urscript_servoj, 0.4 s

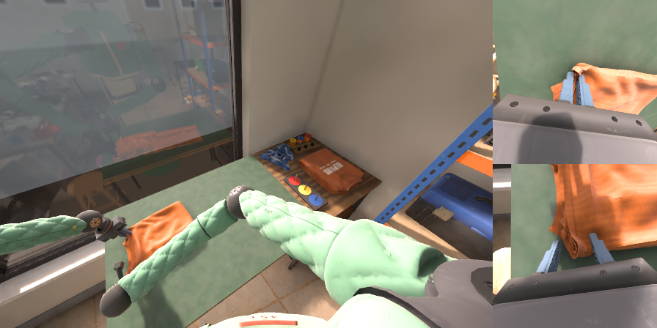R joints 55 -14 -118 87 -162 81 93, 446 405 20, 57 18 -80, 46 -88 13, 53. L joints 74 66 -120 94 -89 31 52, 647 496 18, 13 -27 -95, 44 -85 30, 8. Torso joints 915. Base. Head -12 43. Camera 143 -7 879, 71 -15 -69, -20 -98 1
servoj([0.9686, -0.2462, -2.0582, 1.5116, -2.8213, 1.4051, 1.6298]) # right
rq_move(131) # right
servoj([1.2867, 1.1511, -2.0980, 1.6479, -1.5544, 0.5474, 0.9032]) # left
rq_move(237) # left
set_torso([0.915])
set_base([0.000, 0.000, 0.0000])
set_head([-0.2033, 0.7508])

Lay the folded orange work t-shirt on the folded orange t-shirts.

servoj([0.9704, -0.2535, -2.0649, 1.4999, -2.8084, 1.4217, 1.6138]) # right
rq_move(160) # right
servoj([1.2860, 1.1501, -2.0979, 1.6467, -1.5532, 0.5477, 0.9028]) # left
rq_move(236) # left
set_base([0.000, 0.000, -0.0004])
set_head([-0.2045, 0.7505])
